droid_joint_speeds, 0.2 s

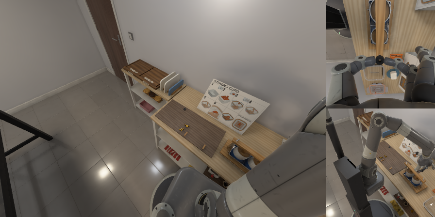R joints -17 18 -57 116 4 63 -56, 446 -249 250, 4 -1 -100, 98 -21 4, 19, tips 0 -24 157, 30 100 173, 0 18 160, -30 100 174. Torso joints 834. Base. Camera 2 198 836, 51 34 -79, 55 -83 0

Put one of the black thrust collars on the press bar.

[0.48, 0.27, 0.16, -0.09, 0.30, -0.07, -0.44, 0.98, 0.000, 0.000, 0.000, 0.000, 0.000, 0.000, 0.000, 0.000, 0.000, 0.000, 0.000, 0.000, 0.000, 0.000, 0.000, 0.00]
